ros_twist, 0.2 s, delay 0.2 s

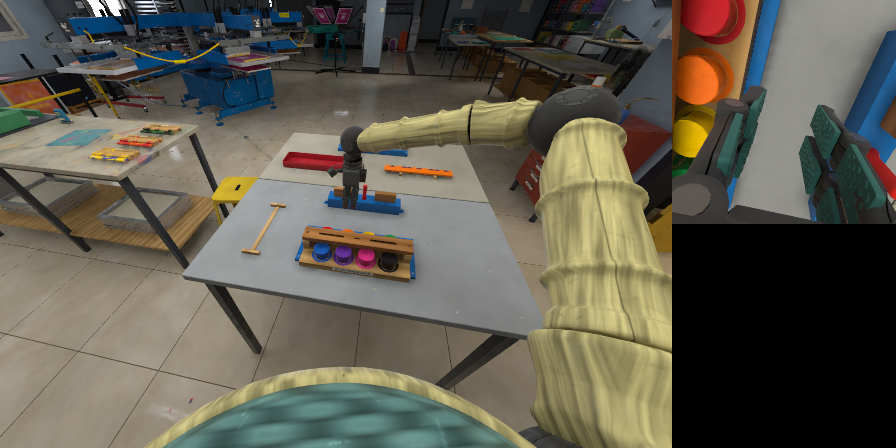R 829 -116 138, 0 1 -100, 96 -27 -1, 42. Base. Head -4 43. Camera 133 -7 680, 72 -6 -69, -8 -100 0

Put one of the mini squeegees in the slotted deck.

twist: {linear: {x: 0.220, y: 0.006, z: 0.006}, angular: {x: 0.00, y: 0.00, z: 0.00}}
gripper: {position: 0.042}
cmd_vel: {linear: {x: 0.000, y: 0.000}, angular: {z: 0.00}}
head: {pan: 0.00, tilt: 0.00}
